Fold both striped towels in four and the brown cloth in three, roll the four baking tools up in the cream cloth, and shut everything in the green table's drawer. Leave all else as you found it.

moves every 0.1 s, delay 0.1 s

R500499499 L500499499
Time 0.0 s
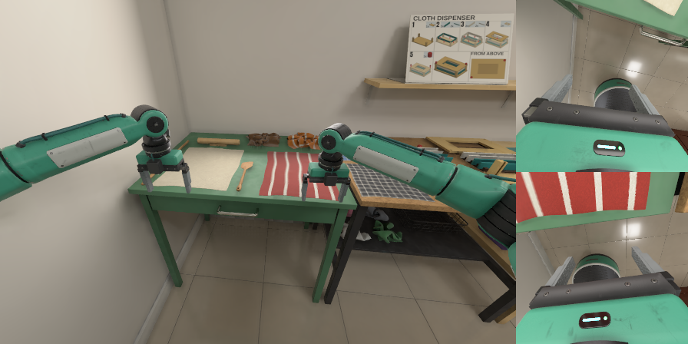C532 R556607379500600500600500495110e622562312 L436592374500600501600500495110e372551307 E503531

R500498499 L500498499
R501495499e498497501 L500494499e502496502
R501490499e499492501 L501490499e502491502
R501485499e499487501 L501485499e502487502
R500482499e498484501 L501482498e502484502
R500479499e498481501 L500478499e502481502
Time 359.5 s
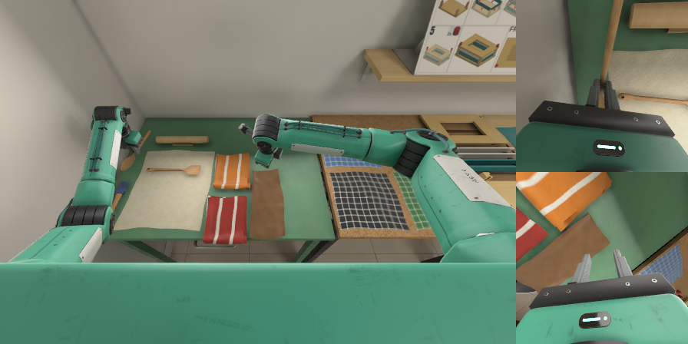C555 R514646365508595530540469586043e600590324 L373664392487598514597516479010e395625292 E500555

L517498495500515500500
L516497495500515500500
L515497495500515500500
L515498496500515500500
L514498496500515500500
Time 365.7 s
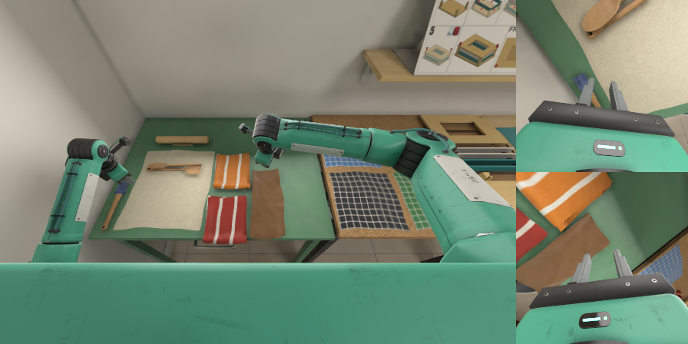C555 R514646365508595530540469586043e600590324 L377663354494598518580516442030e382634254 E500555

L486503484500482500500
L487504485499482501500
L487505485500483501500
L487506485500483500500
L487507485500482500500
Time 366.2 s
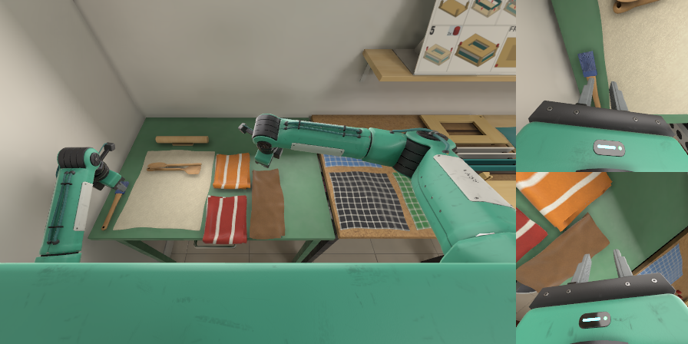C555 R514646365508595530540469586043e600590324 L370666347489598516593516468030e385637249 E500555

L487507487500483501500
L490507488500485501500
L492506490500487500500
L494505492500490500500
L496503494500493500500
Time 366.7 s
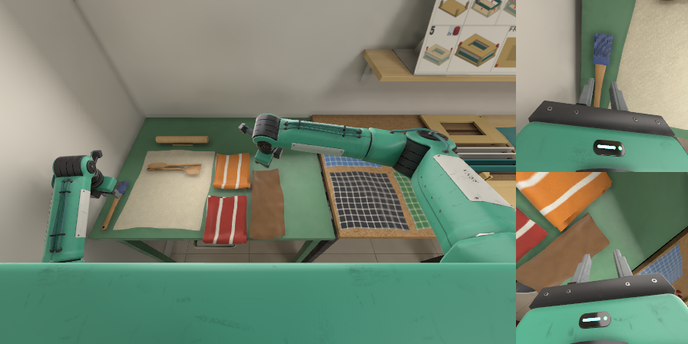C555 R514646365508595530540469586043e600590324 L364670341485598512599515495030e388640246 E500555

L498501497
hold
hold
hold
L501500499500500501504
L501501499
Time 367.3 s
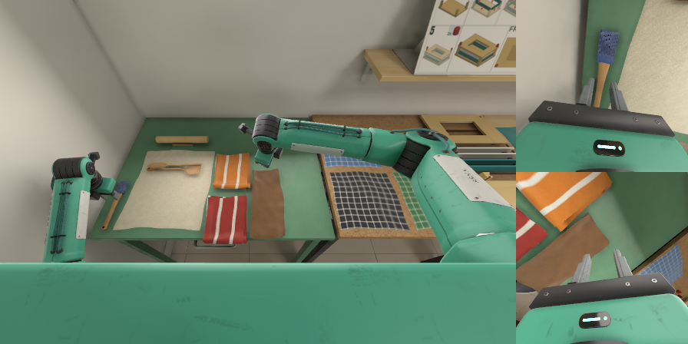C555 R514646365508595530540469586043e600590324 L363671340484598511599516500033e389640245 E500555

L500503498
L500504498
L500505498
L500504499
L500504498499500500500
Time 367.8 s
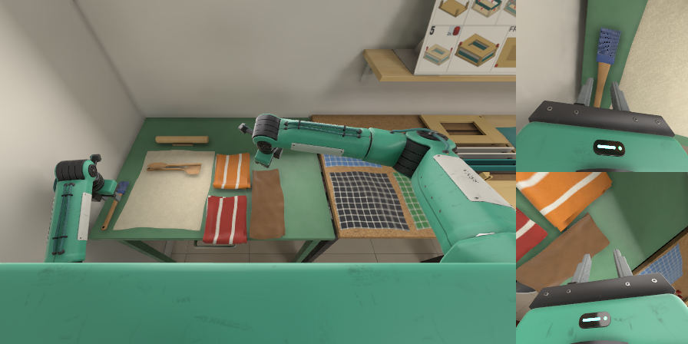C555 R514646365508595530540469586043e600590324 L362674340484598511599516500034e389641244 E500555

L500504498
L500505498
L500505499
L500504499
L500503499
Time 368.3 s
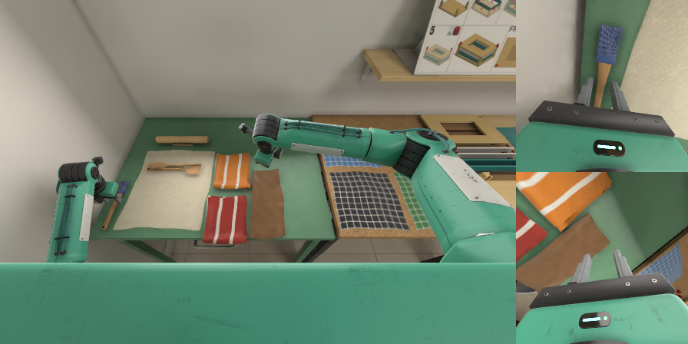C555 R514646365508595530540469586043e600590324 L362676340484598510599516499034e390641244 E500555

L500504498
L499504498
L499504498
L500502499
hold
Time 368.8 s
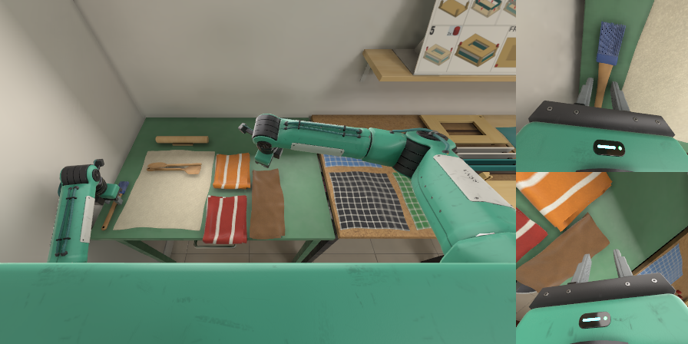C555 R514646365508595530540469586043e600590324 L361679339484598510599516499034e390641243 E500555

hold
hold
L501499499500500500493
hold
L501499499500500500493
hold
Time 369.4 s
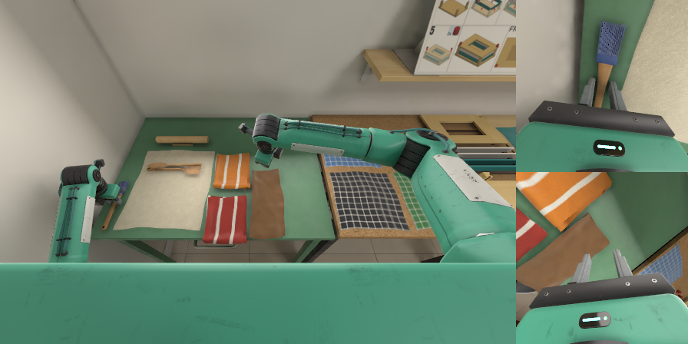C555 R514646365508595530540469586043e600590324 L361679339484598510599516499022e390641243 E500555

L501498499500500500493
hold
L500500499500499500493
L500501500500499501494
L500501500500500501496
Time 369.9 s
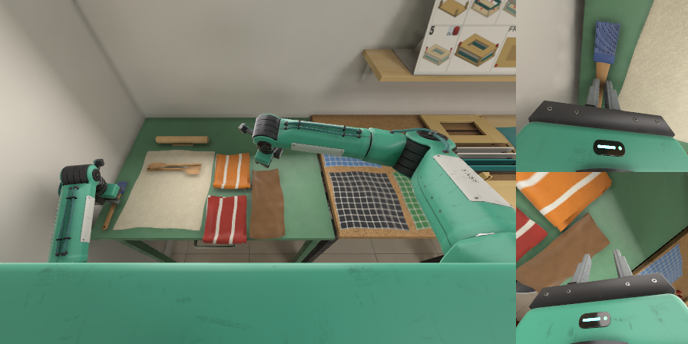C555 R514646366508595531540469586043e599590325 L361679339484598510599516500007e390641244 E500555

L500502499500500500497
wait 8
L500501499
L501501499
L503501499
L505501499
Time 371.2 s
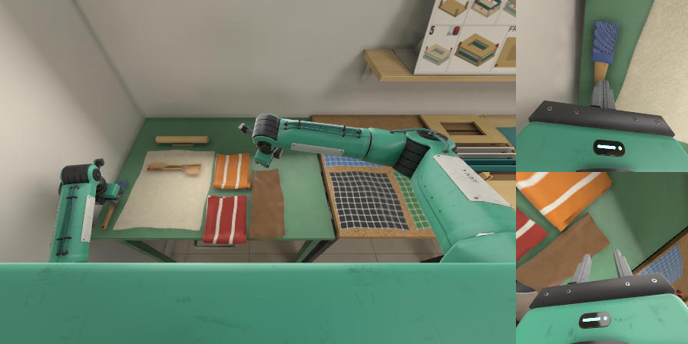C555 R514646366508595530540469586043e599590324 L361679339484598510599516500000e390641244 E500555

L506501499
L507501499
L506501499
L505500499
hold
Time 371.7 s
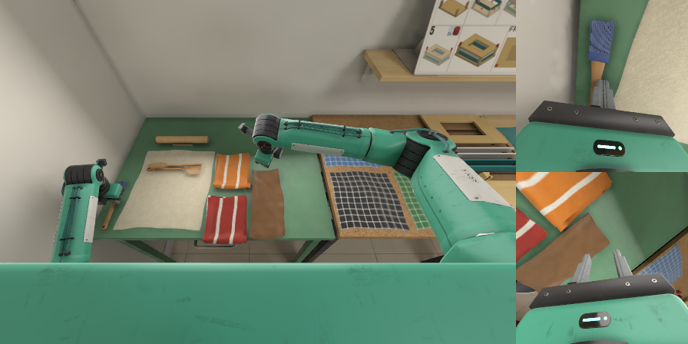C555 R514646366508595530540469586043e600590324 L364679339483598510599517500000e391642244 E500555

hold
hold
L501499499500500499500
L501498499499500498500
L500497499498500498500
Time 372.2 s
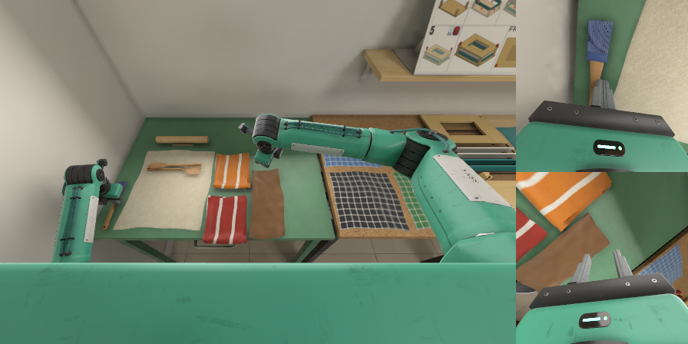C555 R514646365508595530540469586043e600590324 L364679339485598509599515500000e391642244 E500555

L499496500498500498500
L499496499498500497500
L499495499498500497500
L499496499498500498500
L500497500
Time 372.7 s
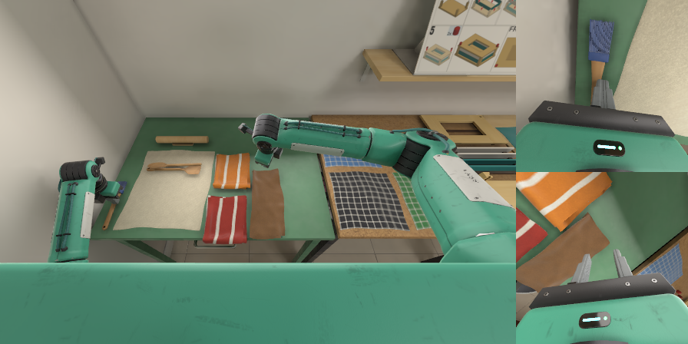C555 R514646365508595530540469586043e600590324 L363677339489599505599511500000e390641246 E500555

L501498499499500499500
hold
hold
hold
L501499499500500500531
hold
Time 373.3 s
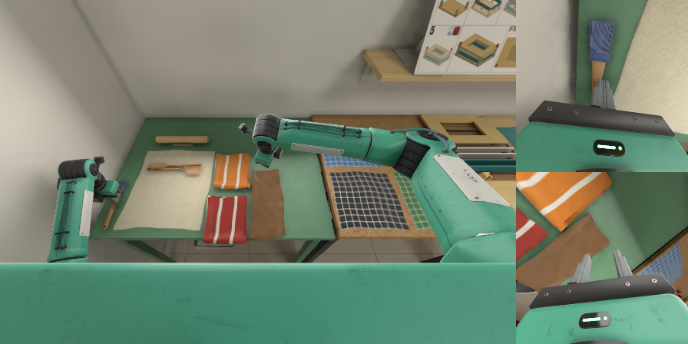C555 R514646365508595530540469586043e600590324 L363677339490599504600510499000e389640247 E500555

hold
hold
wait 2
L500498499500500501503
hold
L499499498
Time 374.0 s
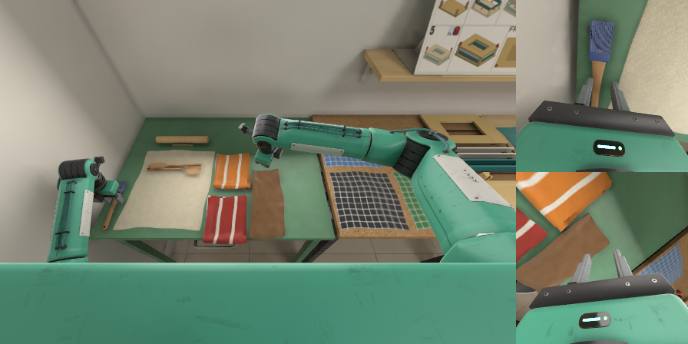C555 R514646365508595530540469586043e600590324 L363677339490599504599510499034e389640247 E500555

L498500497
L497500497
L496500497
L497501497500500501500
L499502498
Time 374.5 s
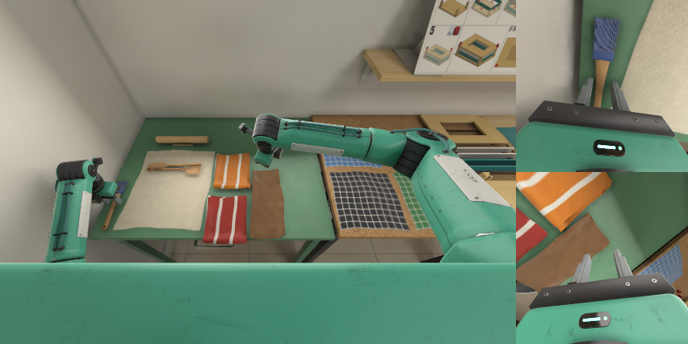C555 R514646365508595530540469586043e600590324 L361678338490599504599510499034e389640247 E500555

L500503499
L501503499
L501502499
L501501499
L501501499
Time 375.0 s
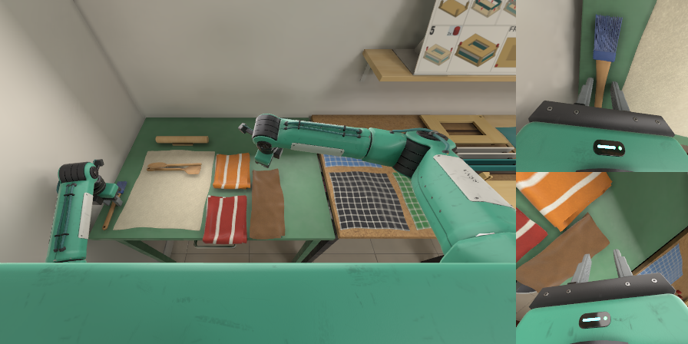C555 R514646365508595530540469586043e600590324 L361680338489599504599511499034e389640246 E500555

hold
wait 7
L500499499500500500496
hold
L500499499500499500496
hold
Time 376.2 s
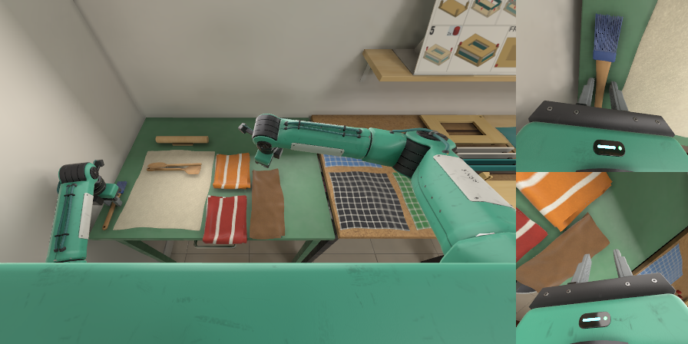C555 R514646365508595530540469586043e600590324 L361680338489599504599511499030e389640246 E500555

L501498500500500500496
hold
L501498499500500500496
L501499499
L501499499500500500496
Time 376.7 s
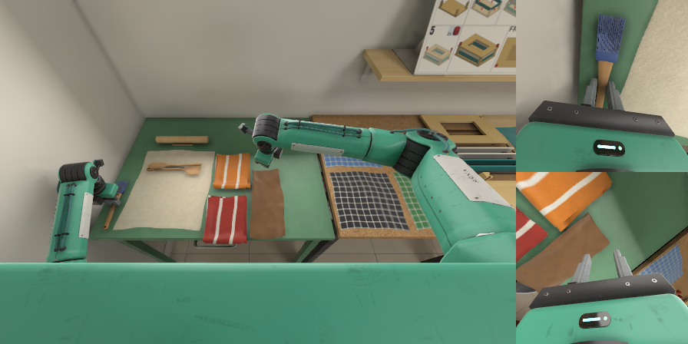C555 R514646365508595530540469586043e600590324 L361680338489599503599511500020e389640246 E500555

hold
L501500499
hold
hold
L501501499
hold
hold
L501500499
hold
hold
hold
hold
L501501499
hold
L501500499
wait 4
L501495499
L502490500
L503483501501501500500
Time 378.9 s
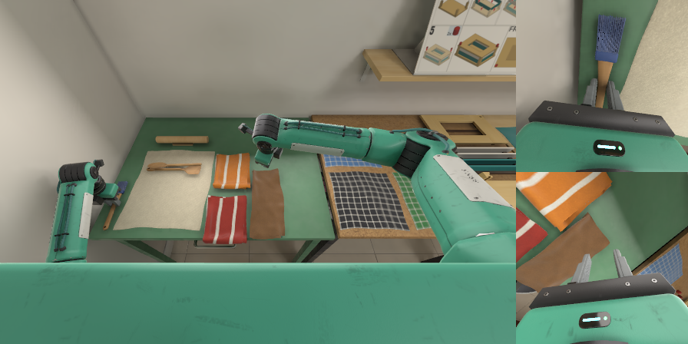C555 R514646365508595530540469586043e600590324 L361680338489599503599511500020e389640246 E500555

L506478503501502500500
L512476507500505500500
L518477511500508500500
L522482513500511500500
L523487514500513500500
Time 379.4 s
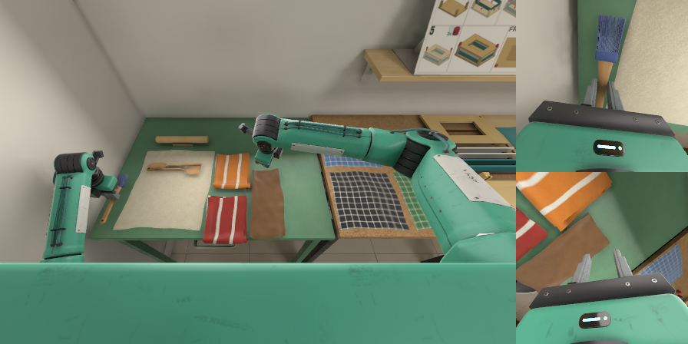C555 R514646365508595530540469586043e600590324 L366670341490599504599511493020e388639249 E500555

L522493514500514500500
L520495513500514500500
L518497511500514500500
L517497511501515500500
L517497511501515499500
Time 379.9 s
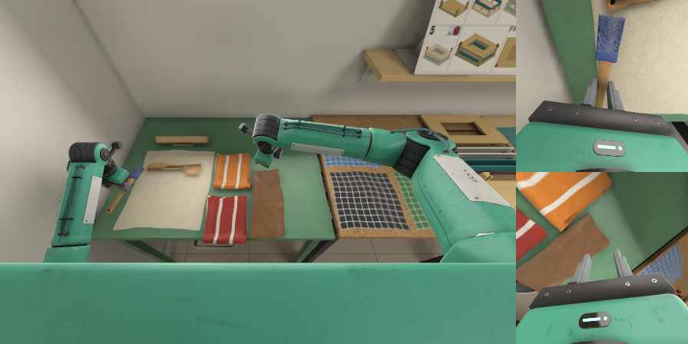C555 R514646365508595530540469586043e600590324 L376666348491599506594511469020e387637255 E500555

L516497510500514499500
L515497510500514500500
L514497510500515500500
L514498510500514500500
L514498510501514500500
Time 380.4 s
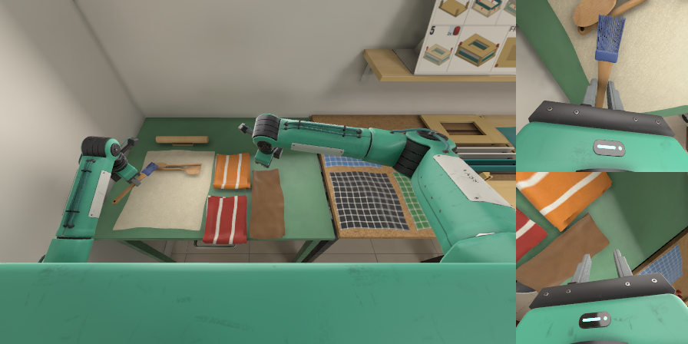C555 R514646365508595530540469586043e600590324 L385665355493599509581510442020e385635260 E500555

L514498509501515500500
L513497509500515500500
L513498509500514499500
L514499509500514499500
L514499509501514500500
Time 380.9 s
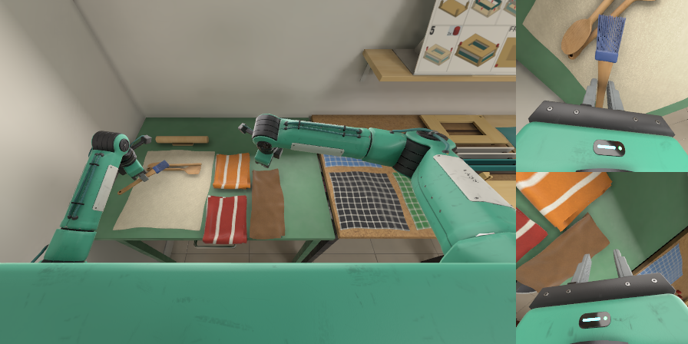C555 R514646365508595530540469586043e600590324 L391665360496599510564510424020e385634264 E500555

L514498509501515500500
L514499509500515500500
L514499510500514500500
L514500510500514500500
L514500510501514500500e506499513
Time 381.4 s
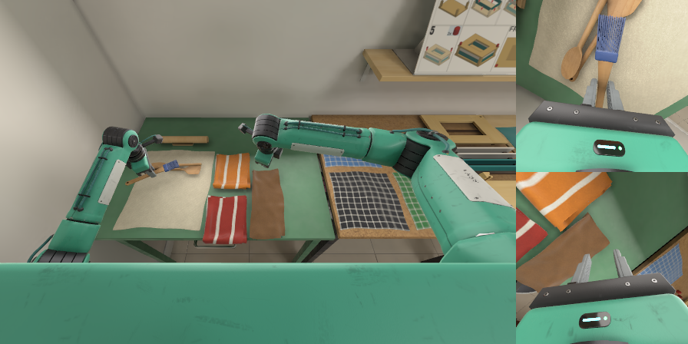C555 R514646365508595530540469586043e600590324 L398665365499599511542511410020e385632269 E500555

L513501510501515500500
L513502509500515500500
L512502508500514500500
L512503508500514499500
L511503507500514499500
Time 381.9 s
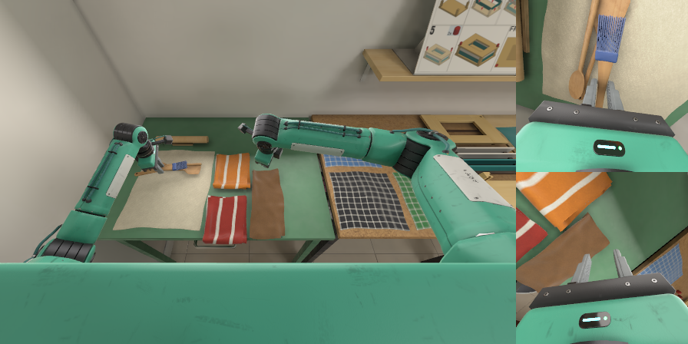C555 R514646365508595530540469586043e600590324 L405667371502599511516511402020e387630274 E500555

L510505505501514500500
L508509503501510500500
L506514502500505500500
L505514501
L503511500
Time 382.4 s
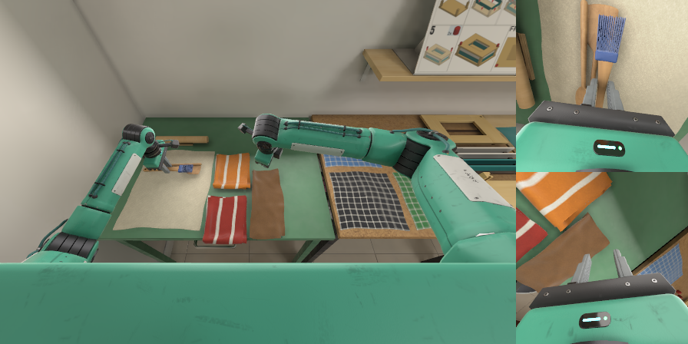C555 R514646365508595530540469586043e600590324 L409672374505599510497511401020e388630277 E500555

L502505499
hold
hold
L500499499
L500500499
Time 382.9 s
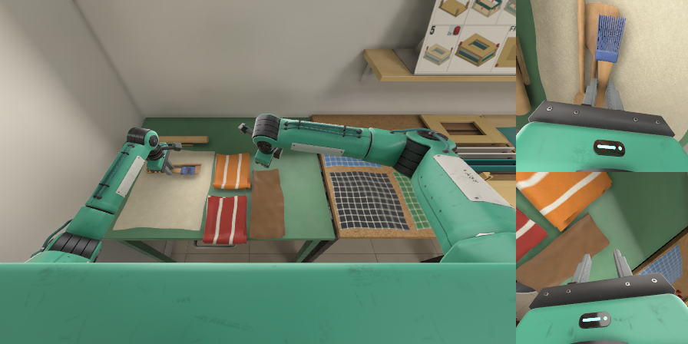C555 R514646365508595530540469586043e600590324 L410675374504599510496511401020e389630277 E500555

hold
L501501499
L501502499
L501502499500501501500
L500502499
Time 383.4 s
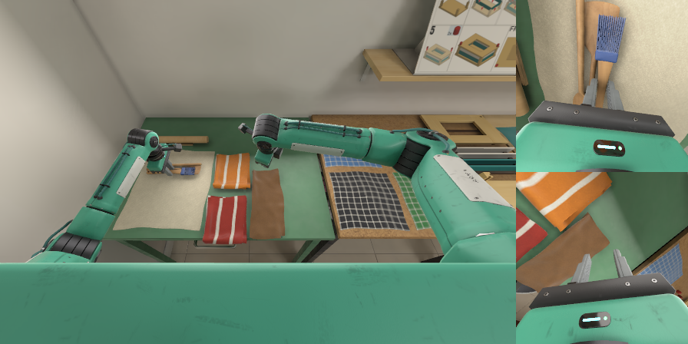C555 R514646365508595530540469586043e600590324 L410676374504599510496510401020e389631277 E500555

L500501499
L501501499
hold
hold
hold
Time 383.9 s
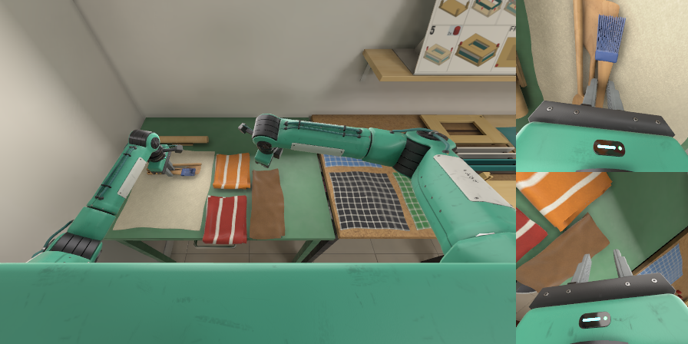C555 R514646365508595530540469586043e600590324 L410677374504599510496510401020e389631277 E500555

hold
L501498499500500500510
hold
hold
L500499499
hold
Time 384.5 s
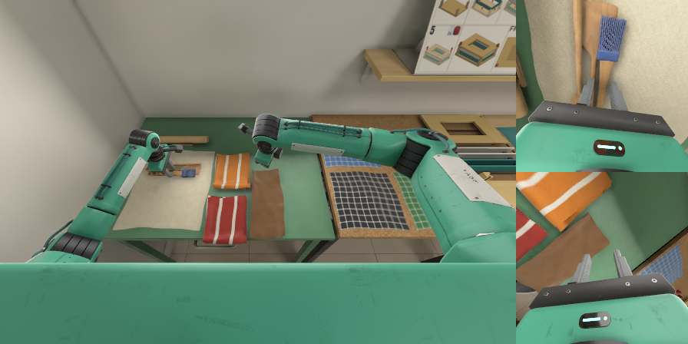C555 R514646365508595530540469586043e600590324 L410677374504599510496510401030e389631277 E500555

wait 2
L501494499
L501488499
L500480501
L500476503501499500500
L500475511502498500500
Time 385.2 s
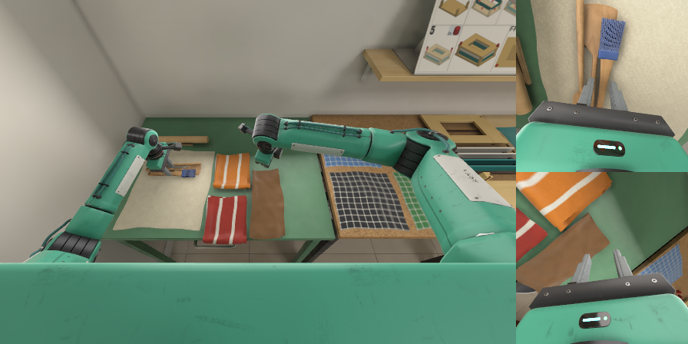C555 R514646365508595530540469586043e600590324 L410673374504599510496510401030e388630278 E500555

L501477518504498501500
L501486514
L501494505
hold
hold
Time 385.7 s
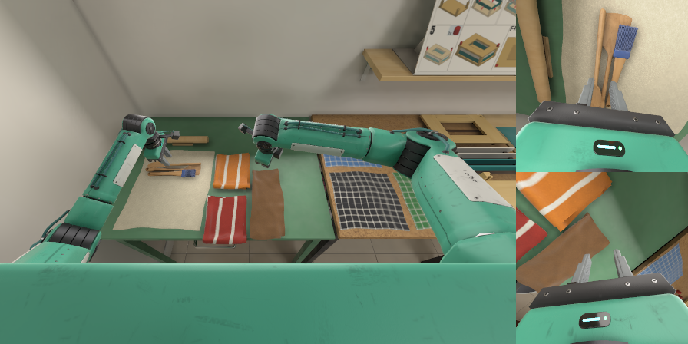C555 R514646365508595530540469586043e600590324 L410665380503599514498514401030e388627282 E500555

L501495513502499501532
L502491528504499501500
L503490536504499501500
L502493536504499501500
L502495535504499501500
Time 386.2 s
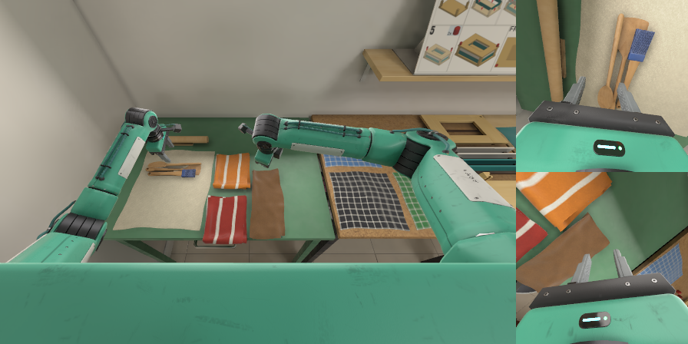C555 R514646365508595530540469586043e600590324 L410662390502598518499518402062e392625289 E500555

L502498535504499501500
L502502535505499501500
L502505534505500501500
L502506530504500500500
L501506524503500500500
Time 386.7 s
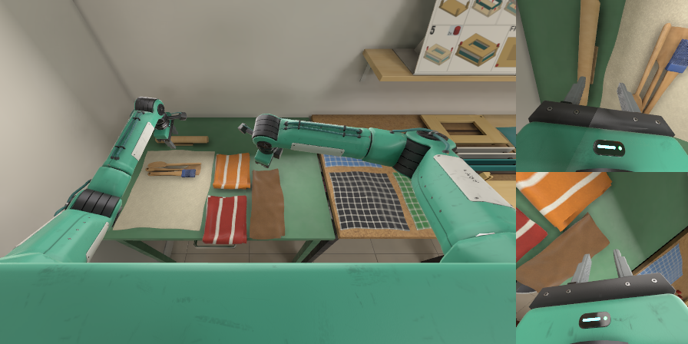C555 R514646365508595530540469586043e600590324 L411663409500597525500525403062e400618302 E500555

L501506517
L501505511502500501500
L501502505
hold
hold
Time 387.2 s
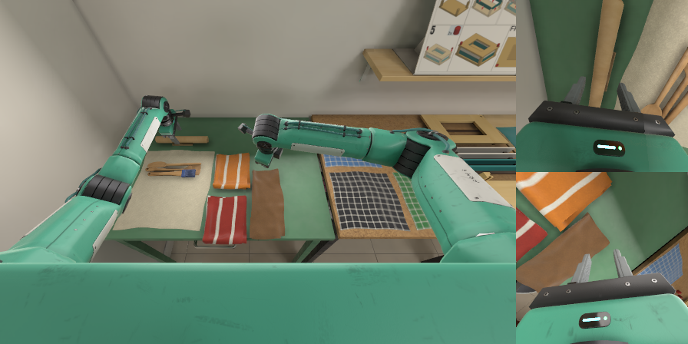C555 R514646365508595530540469586043e600590324 L411666418500596528499528404062e406615309 E500555

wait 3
L502499500
L505499500 B501501502
L509498499 B502503503
L512498499500501500500 B503505505
L516499500500502499500 B503507506
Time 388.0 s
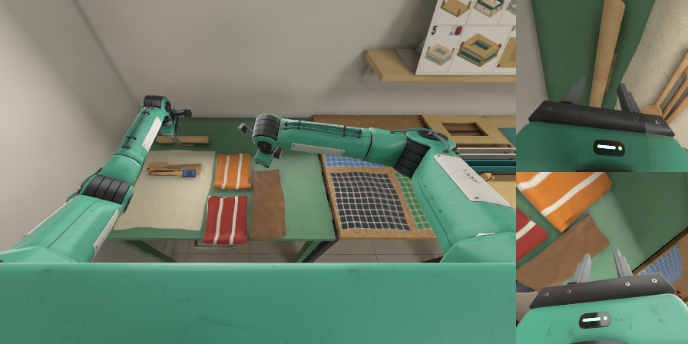C555 R514646365508595530540469586043e599590324 L413666418500596528499528404062e406615309 E500555

L519499500 B504509508
L523499499500502500500 B505510509
L526499499 B506511511
L529499499500503500500 B506512512
L531499499500503500500 B506513513
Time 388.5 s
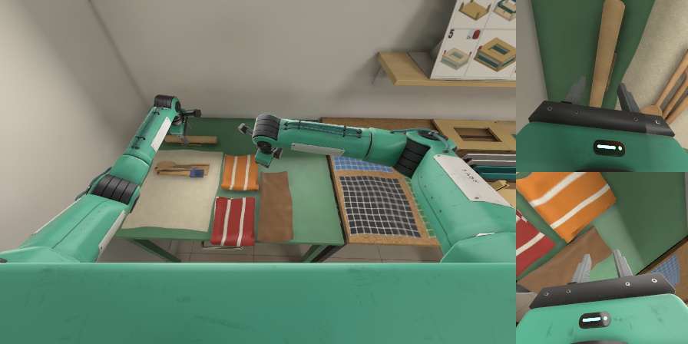C555 R514646365508595530540469586043e598590325 L425666419501596528496528404062e411616310 E500555

L532499498500503500500 B507513513
L534498498500503500500 B507514514
L535498498500503500500 B507515515
L536499498500503500500 B507515515
L534499497500503500500 B508514514
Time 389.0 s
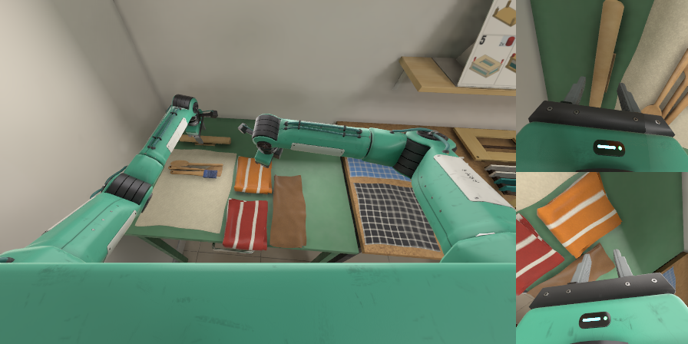C555 R514646365508595530540469586043e599590324 L441666418502596527491528404062e418617312 E500555

L535498497500503500500 B508515514
L533498497501503500500 B507514514
L530499496 B507513513
L529499495500502500500 B506513513
L528498496500503500500 B506512511
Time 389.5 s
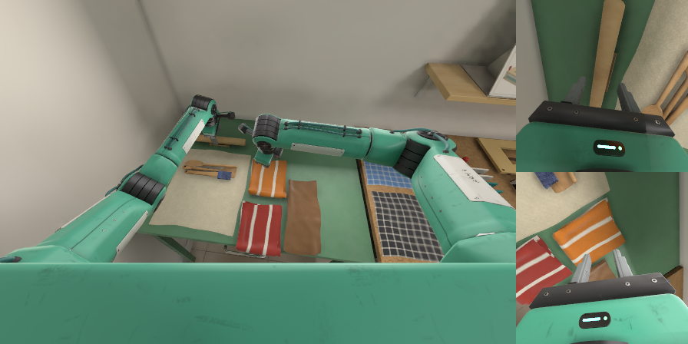C555 R514646365508595530540469586043e598590325 L460666417504596528486528405062e427618313 E500555

L524499496 B505510510
L521499496500502500500 B505509509
L517499497 B504507507
L514498497 B503506506
L510499498 B502504504
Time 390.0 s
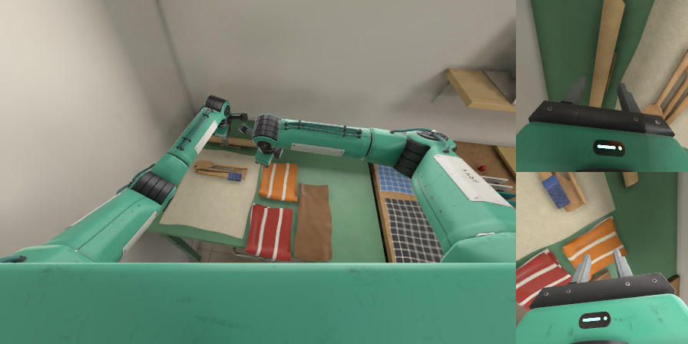C555 R514646365508595530540469586043e600590324 L471666416505596528483528405062e433618314 E500555

L505499498500501500500 B501503502
hold
hold
L500499499500500500494
L500499500499500500500
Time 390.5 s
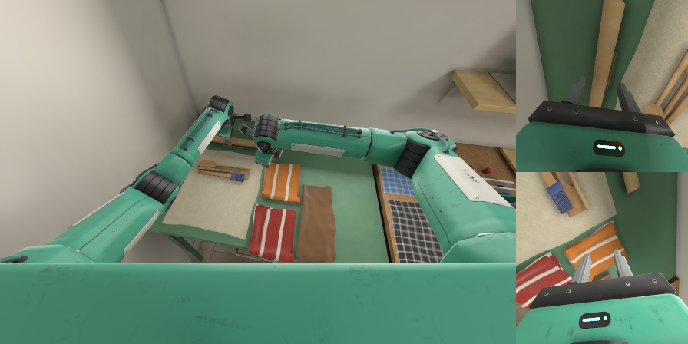C555 R514646365508595530540469586043e599590324 L473666416505596527482528406062e434618314 E500555

L500500501498500500500
L501501502497500501500
L501502503496500501500
L500502503496500501500
L499503502496500501500
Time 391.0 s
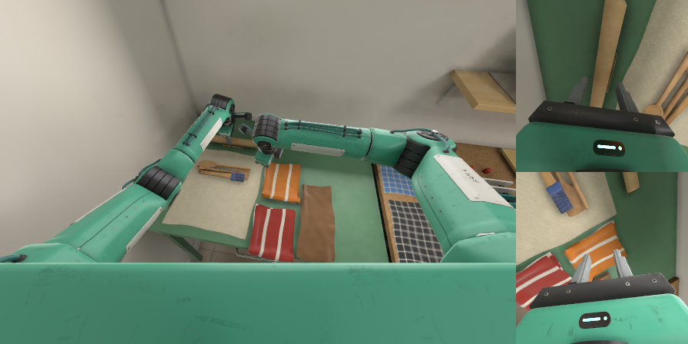C555 R514646365508595530540469586043e599590324 L474667417504597523482523404056e437615317 E500555

L500503501497500500500
L500503501497500500500
L500503501497500501500
L500503501497500501500
L500505499497500501500
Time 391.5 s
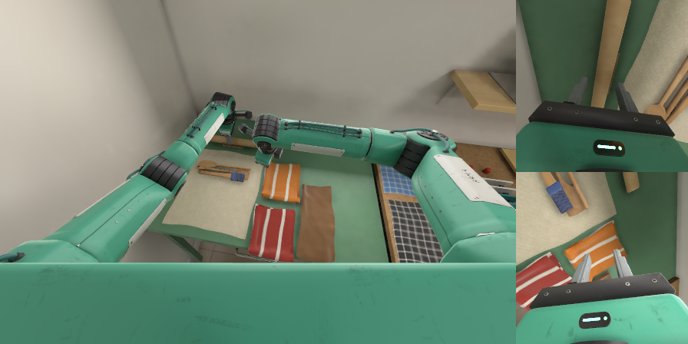C555 R514646365508595530540469586043e599590324 L473669419503599516482517403056e442609321 E500555

L499504499498500500500
L500504499499500500500
L500503499499500500500
L500503499
L499504499
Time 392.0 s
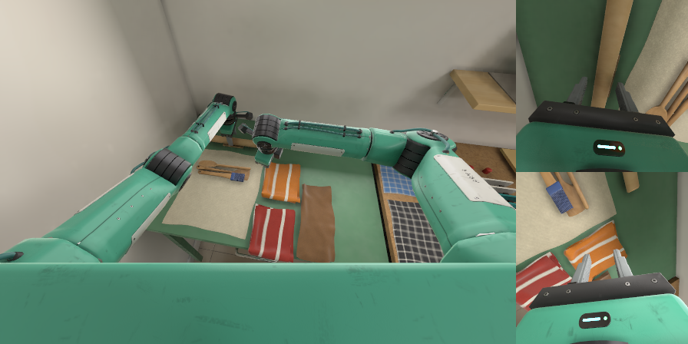C555 R514646365508595530540469586043e599590324 L474673419502599512481513403056e445606323 E500555

L499505499499500500500
L500505498
L500503498
L499504497500500501500
L499503498
